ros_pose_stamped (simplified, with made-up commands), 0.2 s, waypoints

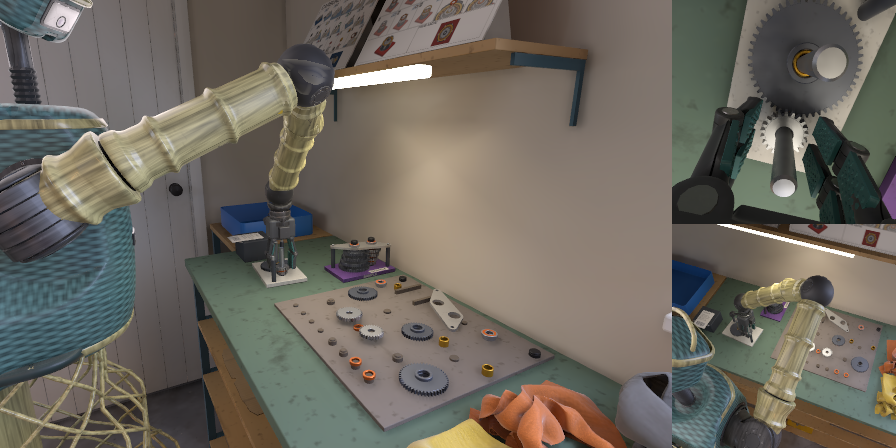R 599 164 53, 0 1 -100, 100 -3 0, 53. Base. Camera 236 -998 499, 42 87 -26, 90 -43 0
pose: {position: {x: 0.5989, y: 0.1636, z: 0.0533}, orientation: {x: -0.717, y: -0.697, z: -0.002, w: 0.005}}
gripper: {position: 0.0531}
base: {forward: 0.0000, left: 0.0000, turn_left: 0.000}

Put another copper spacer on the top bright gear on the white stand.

pose: {position: {x: 0.5991, y: 0.1635, z: 0.0841}, orientation: {x: -0.717, y: -0.697, z: -0.002, w: 0.005}}
